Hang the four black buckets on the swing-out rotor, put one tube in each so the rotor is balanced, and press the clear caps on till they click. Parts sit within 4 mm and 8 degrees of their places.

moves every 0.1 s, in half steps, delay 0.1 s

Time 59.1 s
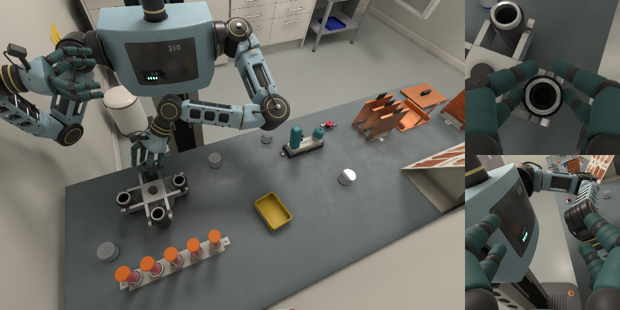C555 R417588371590516541535529411085t519449631i519551631m481551631r481449631e361650378 L435656345451576456433500574012t519517628i519489626m481472631r481529631e537624377

hold
hold
hold
L501498503
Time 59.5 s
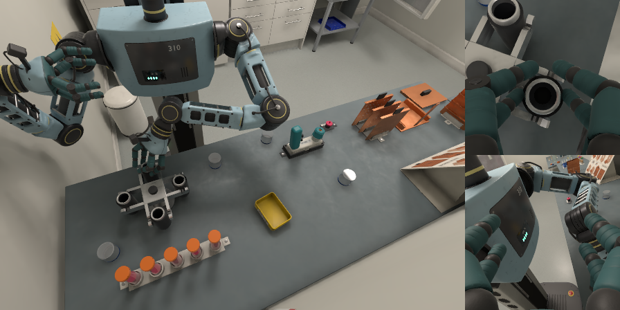C555 R417588371590515541535529411085t519449631i519551631m481551631r481449631e361650378 L435657345451576456433500574012t519517628i519489626m481472631r481529631e537625378

hold
hold
hold
hold
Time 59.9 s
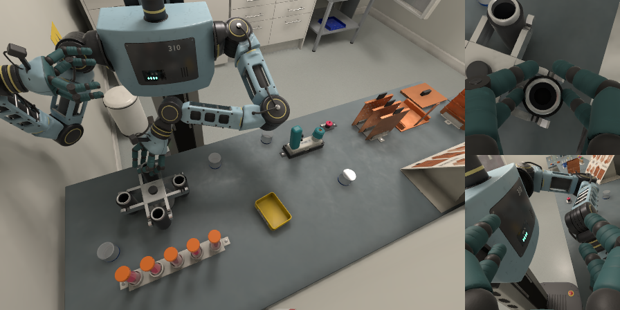C555 R417588371590515541535529411085t519449631i519551631m481551631r481449631e361650378 L435657345451576456433500574012t519517628i519489626m481472631r481529631e537625378

hold
hold
hold
hold
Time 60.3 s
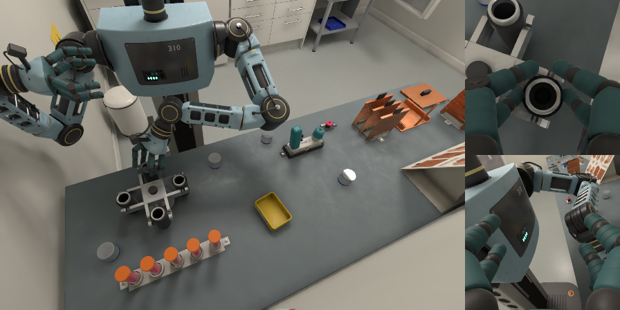C555 R417588371590515541535529411085t519449631i519551631m481551631r481449631e361650378 L435657345451576456433500574012t519517628i519489626m481472631r481529631e537625378

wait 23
Lm500518495
L501500503t500505501i500494502m500512497r500487497
Lt500514502i500482504m500499500r500499500
Lt500519502i500475504m500491500r500508500
Lt500515501i500479503m500490500r500509500
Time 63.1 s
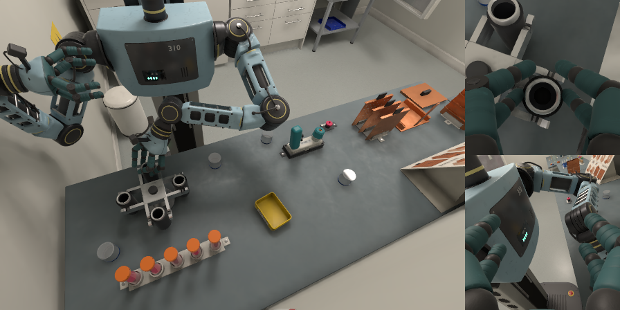C555 R417588371590515541535529411085t519449631i519551631m481551631r481449631e361650378 L435657345451576456433500574023t519523630i519483628m481471631r481530631e537625378

L502494501m500491500r500509500
L502474501m500496500r500504500
L503450497
L512434477498498499500
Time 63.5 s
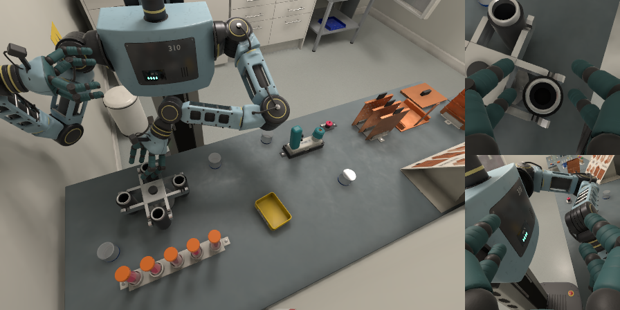C555 R417588371590515541535529411085t519449631i519551631m481551631r481449631e361650378 L435655345451576456433500574058t519537631i519463631m481462631r481538631e537624377

L524432451497494501500
L540444417497490501500
L551460391497486503500
L559474374497484503500
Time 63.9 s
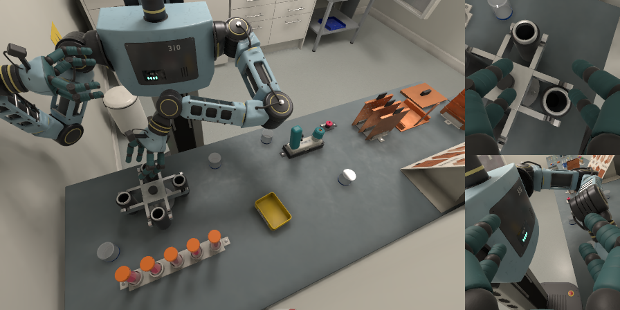C555 R417588371590515541535529411085t519449631i519551631m481551631r481449631e361650378 L439646336453575454430500572059t519537631i519462631m481462631r481538631e539618376

L561484369497482503500
L562490367495482502500
L564494366495480502500
L564496366494480504500
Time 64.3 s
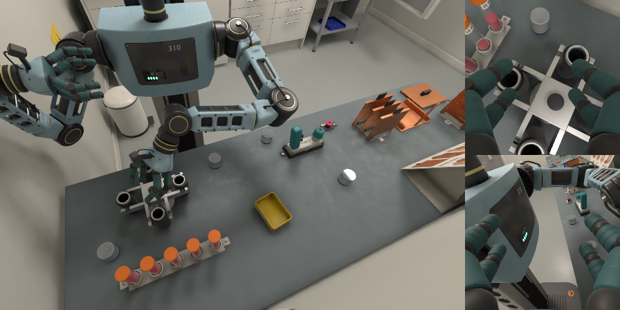C555 R417588371590515541535529411085t519449631i519551631m481551631r481449631e361650378 L448643315456574449424500565059t519537631i519462631m481462631r481538631e540615376

L564496366494480504500
L564496366495482502500
L561496369495482502500
L553498385495486502500
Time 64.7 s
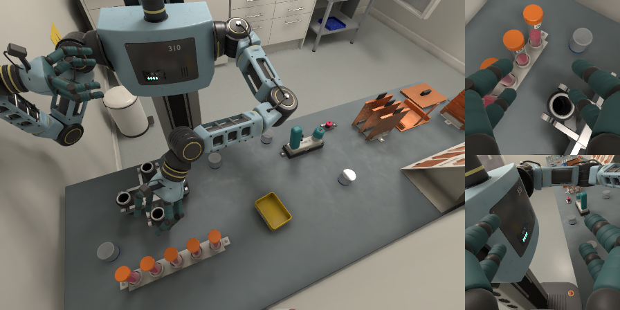C555 R417588371590516541535529411085t519449631i519551631m481551631r481449631e361650378 L457643296460572444419500558059t519537631i519462631m481462631r481538631e538614374

L543498407496490501500
L529498442
L517498470
L507498492497498501500
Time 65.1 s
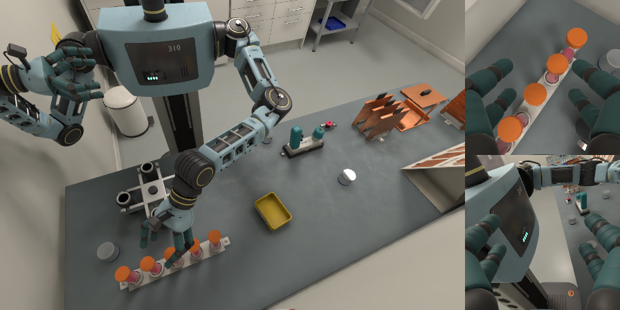C555 R417588371590516541535529411085t519449631i519551631m481551631r481449631e361650378 L465643278463571441415500553059t519537631i519462631m481462631r481538631e533612371

hold
hold
L501500503
hold
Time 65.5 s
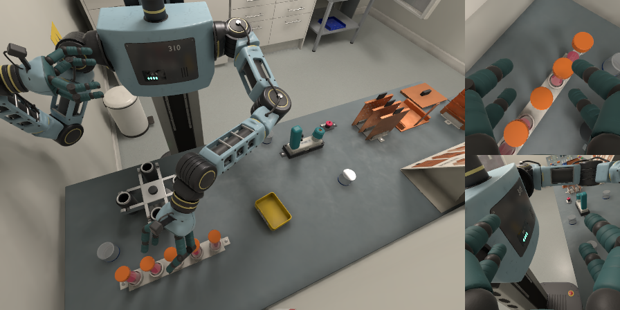C555 R417588371590515541535529411085t519449631i519551631m481551631r481449631e361650378 L465642278463570440415500552059t519537631i519462631m481462631r481538631e533612371

hold
L501500503
L503500503
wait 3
L501518503t500495500i500505500m500505500r500495500
L501536503
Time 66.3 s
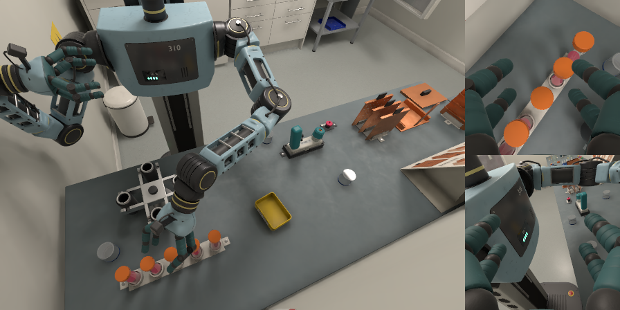C555 R417588371590515541535529411085t519449631i519551631m481551631r481449631e361650378 L466643278463570440415500552059t519537631i519462631m481462631r481538631e533612371

L503552503t500495500i500505500m500505500r500495500
L503552503t500496500i500505500m500505500r500495500
L503540503501500498500t500500501i500501500m500501500r500499500
Lt500496500i500507499m500507499r500493499
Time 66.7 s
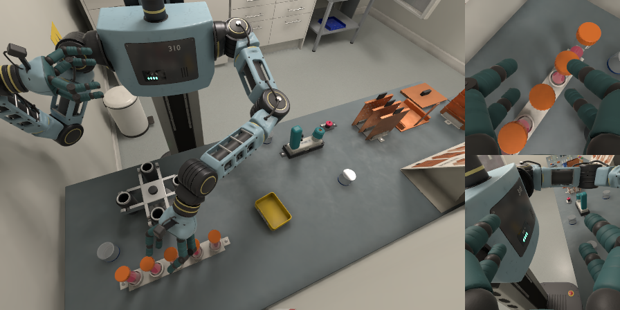C555 R417588371590515541535529411085t519449631i519551631m481551631r481449631e361650378 L466651278463571440415500552047t519531631i519468631m481468631r481533631e533616372

Lt500498500i500502500m500503500r500497500
Lt500495499i500508499m500507499r500492499
Lt500500501i500499500m500500501r500500501
Lt500501500
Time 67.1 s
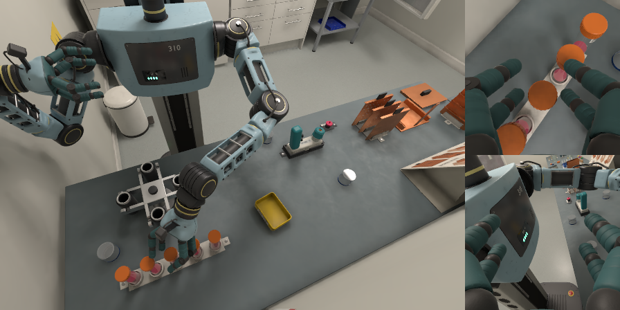C555 R417588371590515541535529411085t519449631i519551631m481551631r481449631e361650378 L466652278463571440415500552038t519528631i519473631m481473630r481527630e532616372

hold
Lm500499500
Lr500501500
L501496503
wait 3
L501500503t500495500i500505500m500506500r500493500
L501502503t500488500i500512500m500512500r500487500
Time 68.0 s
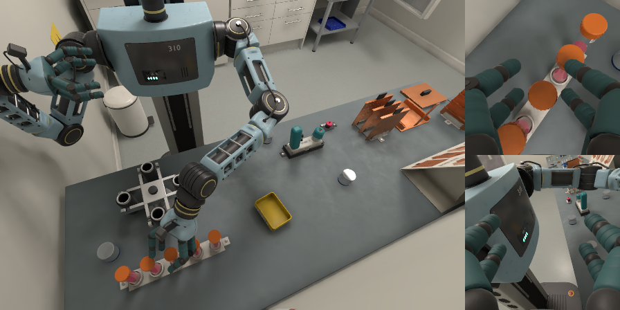C555 R417588371590515541535529411085t519449631i519551631m481551631r481449631e361650378 L466652278463571440415500552043t519530631i519470631m481471631r481530631e532616372

Lm500512500r500487499
Lt500491500i500510500m500504500r500497499
Lt500501500i500501499m500505498r500494498
Lt500500499i500504498m500511496r500488496
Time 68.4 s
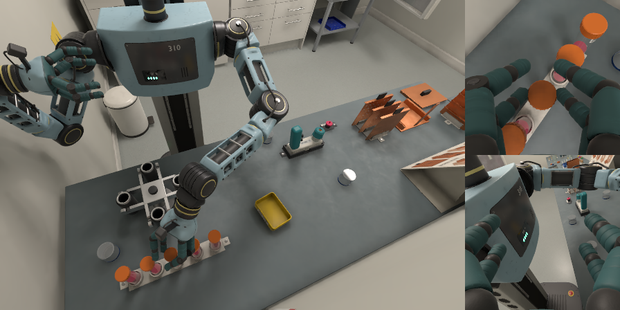C555 R417588371590516541535529411085t519449631i519551631m481551631r481449631e361650378 L466652278463571440415500552018t519517631i519482631m481477632r481523632e532616372

Lt500496497i500509496m500517494r500482494
L501496503t500494497i500510496r500482494
L501476503i500507497
L501452504i500503499
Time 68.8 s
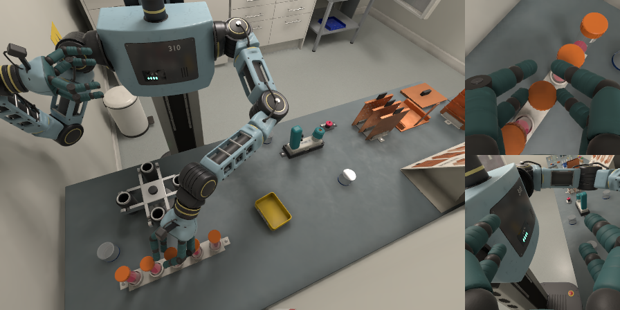C555 R417588371590515541535529411085t519449631i519551631m481551631r481449631e361650378 L466652278463571440415500552008t519514628i519490627m481478631r481522631e532616372

L497418508e501474492
L488392515500502500500
L470386532500506500500
L451390549500510500500t500501500i500499500
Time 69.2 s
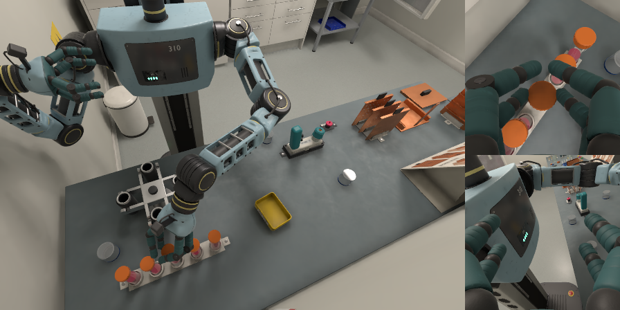C555 R417588371590515541535529411085t519449631i519551631m481551631r481449631e361650378 L465640279463571440415500553005t519513628i519491627m481478631r481522631e533611371

L432410567500510500500
L420430582500512500500
L411450591500512500500
L405464596500512500500
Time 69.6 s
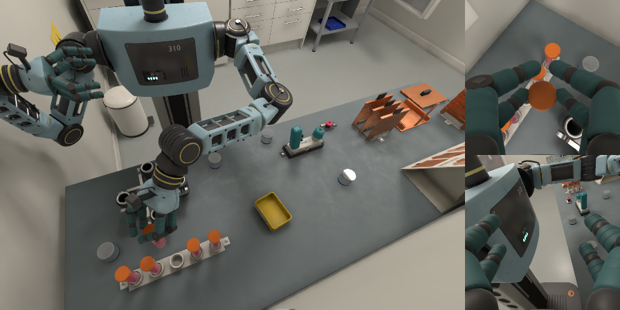C555 R417588371590515541535529411085t519449631i519551631m481551631r481449631e361650378 L456627287460571442418500557007t519514628i519491627m481478631r481522631e532606370

L402476599500512500500
L402482599500512500500
L401488601500512500500
L404494598502512501500
